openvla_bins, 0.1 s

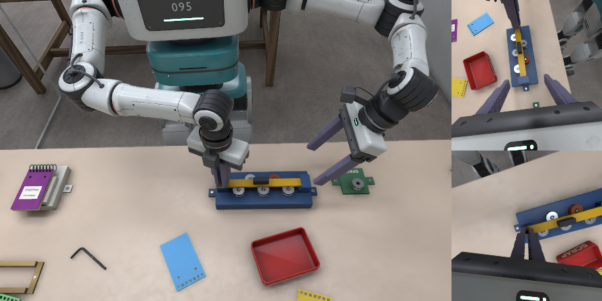R -9 77 761, 5 59 81, 90 32 -29, 8. L 219 29 713, -42 53 74, 2 -81 59, 90. Base. Camera 730, -5 -59 -81

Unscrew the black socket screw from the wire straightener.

128 128 128 126 103 94 0 128 128 128 128 128 128 179 128 128 128
